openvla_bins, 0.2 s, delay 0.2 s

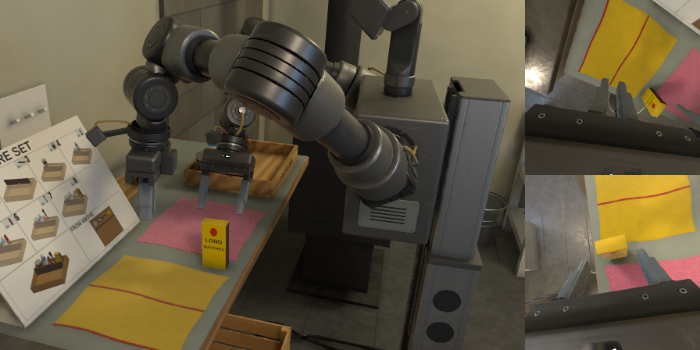R -90 68 1105, -16 97 -18, -97 -12 19, 76. L -199 60 880, -11 91 40, 4 -40 92, 14. Base. Camera 638, 3 -92 -40

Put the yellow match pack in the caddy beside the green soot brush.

124 146 125 126 128 128 158 128 128 128 128 128 128 34 128 128 128
